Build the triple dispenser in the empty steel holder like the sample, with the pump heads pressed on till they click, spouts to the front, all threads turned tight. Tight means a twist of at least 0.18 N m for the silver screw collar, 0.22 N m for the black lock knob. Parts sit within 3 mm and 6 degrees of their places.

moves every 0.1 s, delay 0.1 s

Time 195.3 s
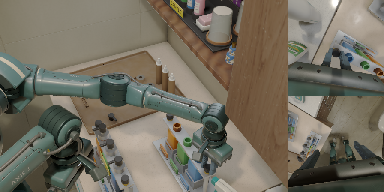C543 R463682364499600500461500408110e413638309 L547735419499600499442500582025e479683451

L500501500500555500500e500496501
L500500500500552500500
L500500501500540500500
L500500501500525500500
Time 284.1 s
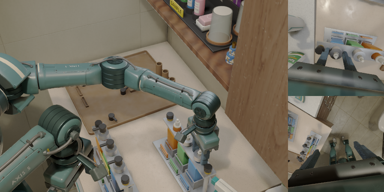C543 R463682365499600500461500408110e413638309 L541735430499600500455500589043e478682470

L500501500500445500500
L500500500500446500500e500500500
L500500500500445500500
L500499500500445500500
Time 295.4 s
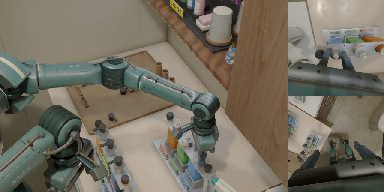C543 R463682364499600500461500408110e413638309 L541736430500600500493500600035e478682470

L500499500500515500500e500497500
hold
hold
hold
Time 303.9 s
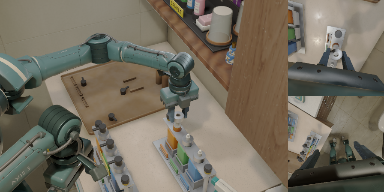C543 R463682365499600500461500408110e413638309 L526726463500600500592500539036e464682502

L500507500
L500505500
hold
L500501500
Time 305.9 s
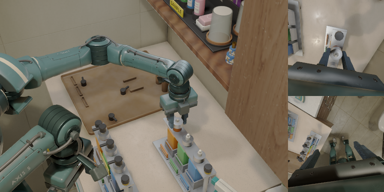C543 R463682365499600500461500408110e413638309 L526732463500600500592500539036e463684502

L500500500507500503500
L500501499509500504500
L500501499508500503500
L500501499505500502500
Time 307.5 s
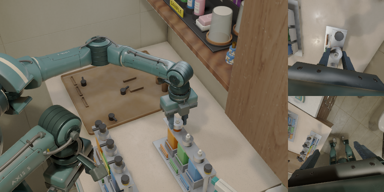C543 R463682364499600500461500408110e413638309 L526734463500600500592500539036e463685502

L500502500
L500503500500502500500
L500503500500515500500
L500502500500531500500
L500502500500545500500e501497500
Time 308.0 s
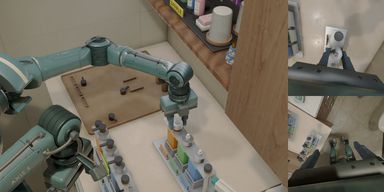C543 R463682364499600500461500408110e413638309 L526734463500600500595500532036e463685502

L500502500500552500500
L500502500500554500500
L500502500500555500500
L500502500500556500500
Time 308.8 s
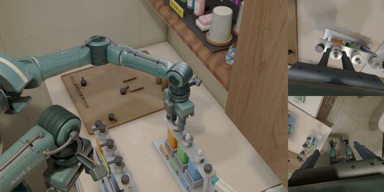C543 R463682365499600500461500408110e413638309 L526734463500600500540500409036e463684502

L500501500500556500500
L500501500500555500500
L500501500500556500500
L500501500501555500500
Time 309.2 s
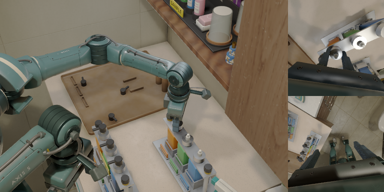C543 R463682364499600500461500408110e413638309 L526734463500600499464499407036e463684502

L500501500501555500500e500498500
L500501501500554500500
L501501501500555500500
L501501500500555500500
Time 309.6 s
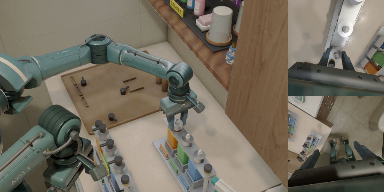C543 R463682364499600500461500408110e413638309 L526734463500600500409499459036e463683502

L501501500501555500500e500497500
L500501500500555499500
L500501500500555499500
L501501500500555500500
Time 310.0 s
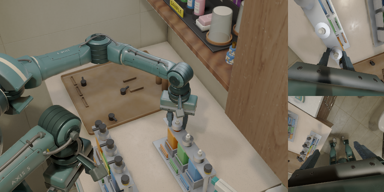C543 R463682364499600500461500408110e413638309 L526735463499600500404499526036e463683502

L501501500500555500500
L501501500500554499500
L500501500500555499500e500496501
L501501500500555500500
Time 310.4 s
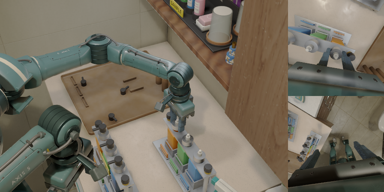C543 R463682364499600500461500408110e413638309 L526735463499600500459500591036e463683502

L501501500500553500500
L500501500500540500500
L500501500500525499500
L500501500500512499500
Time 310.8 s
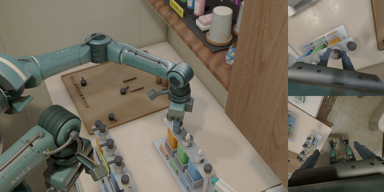C543 R463682365499600500461500408110e413638309 L526735462499600500528500596036e463682502

hold
hold
L501501500500500500510
L501501500500500500507
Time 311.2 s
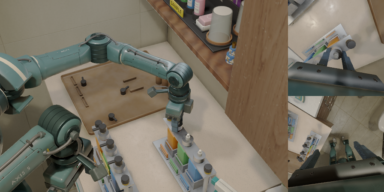C543 R463682364499600500461500408110e413638309 L526735462500600500538500592036e463682502

hold
hold
L500499500500497500500
L500499500500484500500
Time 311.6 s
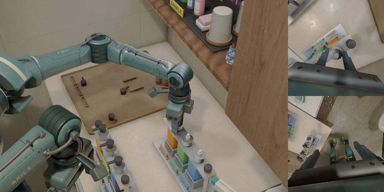C543 R463682365499600500461500408110e413638309 L526735462500600500538500592043e463682502

L500500500500469500500
L500500500500456500500
L500500500500449500500
L500500500500446500500e499498501
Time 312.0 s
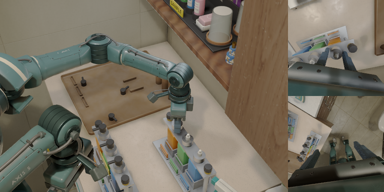C543 R463682365499600500461500408110e413638309 L526735463500600500510500600043e463683502

L499500500500445500500
L500499500500445500500
L500500500500445500500
L500500500500445500500
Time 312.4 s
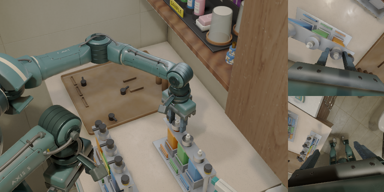C543 R463682364499600500461500408110e413638309 L526735463499600500430499572043e463683502

L499500500500446500500
L500500500500446500500e499498501
L500500500500446500500
L500500500500445499500
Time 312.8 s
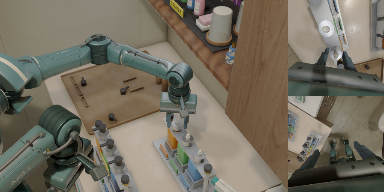C543 R463682365499600500461500408110e413638309 L526735463499600500400499502043e463683502

L500500500500445500500
L500500500500445500500
L500500500500446500500
L500500500500446500500
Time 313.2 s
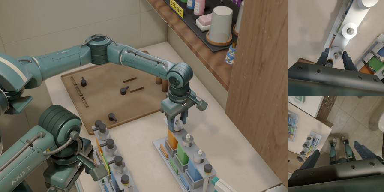C543 R463682365499600500461500408110e413638309 L526735463499600500428500430043e463684502

L500500500499445500500e499499501
L500500500500445500500
L500500500500448500500
L499500500500460500500
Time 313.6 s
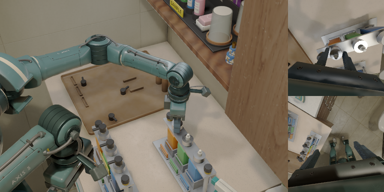C543 R463682365499600500461500408110e413638309 L526735463500600500498500400043e463684502

L500500500500475500500
L500500500500488500500
hold
hold
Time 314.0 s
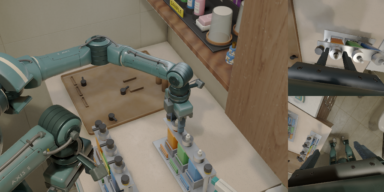C543 R463682365499600500461500408110e413638309 L526735463499600500539500408043e463684502

L500500500500500500485
hold
hold
hold
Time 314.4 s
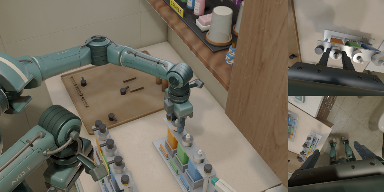C543 R463682365499600500461500408110e413638309 L526735463499600500539500408036e463684502

L500500500500503500500
L500500500500516500500
L500500500500531500490
L500500500500543500500e500496501
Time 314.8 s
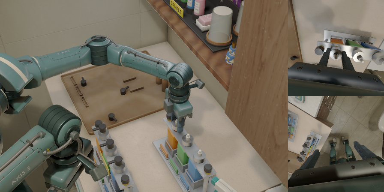C543 R463682365499600500461500408110e413638309 L526735463499600500531500405036e463684502

L500500500500550500500
L500500500500554500500
L500500500500555500500
L500500500500555500500
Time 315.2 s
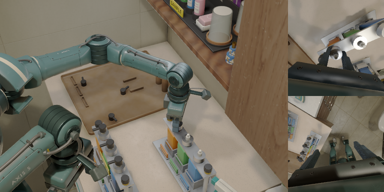C543 R463682364499600500461500408110e413638309 L526735463499600500464500407036e463684502

L500500500500555500500
L500500500500555500500
L500500500500554500500e501495500
L500500500500555500500
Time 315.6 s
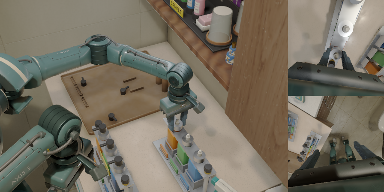C543 R463682365499600500461500408110e413638309 L526735463499600500409499459036e463684502

L500500500500554500500
L500500500500555500500
L500500500500555500500
L500500500500555500500
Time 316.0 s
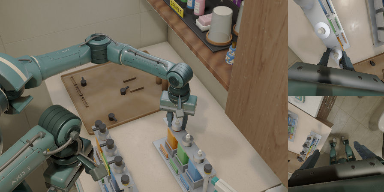C543 R463682365499600500461500408110e413638309 L526735463499600500407499536036e463683503

L500500500500555500500
L500500500500555500500
L500500500500555500500e499498501
L500500500500555500500
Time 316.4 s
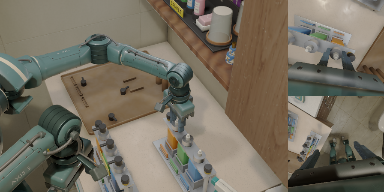C543 R463682365499600500461500408110e413638309 L526735463499600500459500591036e463683502

L500500500500553500500
L500500500500541500500
L500500500500525499500
L500500500500512499500
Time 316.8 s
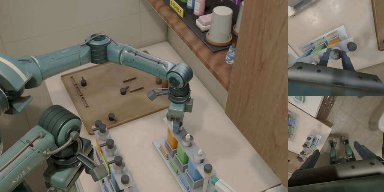C543 R463682365499600500461500408110e413638309 L526735463499600500528500596036e463683502

L500499500500504500500
hold
hold
hold
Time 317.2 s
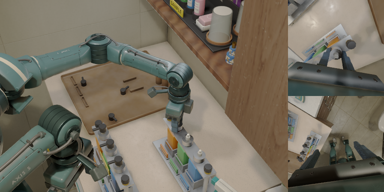C543 R463682365499600500461500408110e413638309 L526735463499600500538500593036e463683503

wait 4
L500499499500500500510
L500499499500500500507
hold
hold
L500500501500492500500
